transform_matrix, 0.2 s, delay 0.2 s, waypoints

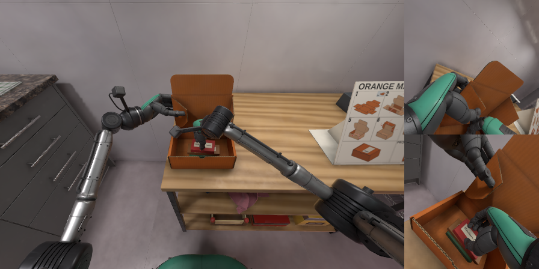R 509 7 847, 0 2 -100, 97 26 1, 25, tips 15 27 123, 21 66 125, 4 68 124, -13 70 122, -27 72 109. L 578 71 962, 7 -97 -25, -100 -6 -5, 36, tips 14 -17 124, 21 -69 125, 4 -67 125, -13 -65 122, -28 -68 109. Base. Head 0 39. Camera 141 0 1285, 69 0 -73, 0 -100 0
right matrix: -0.259 0.966 0.004 0.509 0.966 0.259 0.018 0.007 0.016 0.008 -1.000 0.847; gripper: 0.025; thumb: 0.015 0.027 0.123; index: 0.021 0.066 0.125; middle: 0.004 0.068 0.124; ring: -0.013 0.070 0.122; little: -0.027 0.072 0.109
left matrix: -0.034 -0.997 0.069 0.578 -0.253 -0.059 -0.966 0.071 0.967 -0.050 -0.250 0.962; gripper: 0.036; thumb: 0.014 -0.017 0.124; index: 0.021 -0.069 0.125; middle: 0.004 -0.067 0.125; ring: -0.013 -0.065 0.122; little: -0.028 -0.068 0.109
base: 0.000 0.000 0.000
head: -0.002 0.682

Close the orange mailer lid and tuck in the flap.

right matrix: -0.254 0.967 -0.007 0.509 0.967 0.254 0.016 0.005 0.017 -0.003 -1.000 0.832; thumb: 0.016 0.028 0.123; index: 0.021 0.067 0.125; middle: 0.004 0.068 0.125
left matrix: -0.033 -0.997 0.073 0.586 -0.255 -0.063 -0.965 0.063 0.967 -0.050 -0.252 0.960; gripper: 0.029; thumb: 0.015 -0.017 0.124; index: 0.021 -0.062 0.125; middle: 0.004 -0.058 0.125; ring: -0.013 -0.056 0.121; little: -0.028 -0.060 0.109
base: 0.000 -0.001 -0.001
head: 0.000 0.681
